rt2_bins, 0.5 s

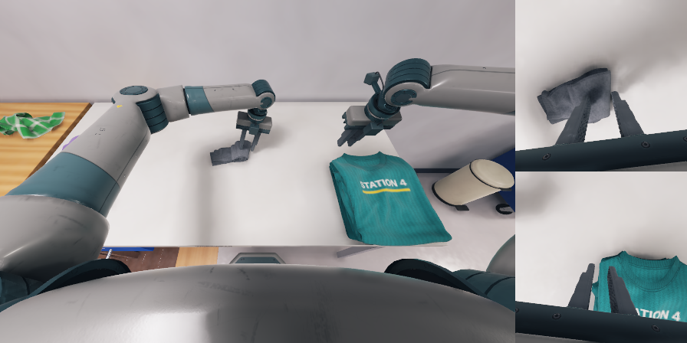R 537 -310 974, 25 0 -97, 1 -100 1, 24. L 626 46 844, 0 24 -97, 1 -97 -24, 39. Base. Head 0 57. Camera 126 -3 1427, 54 0 -84, 0 -100 0

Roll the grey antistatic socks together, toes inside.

0 128 128 128 128 128 128 207 128 129 122 128 128 128 176 128 128 128 128 128
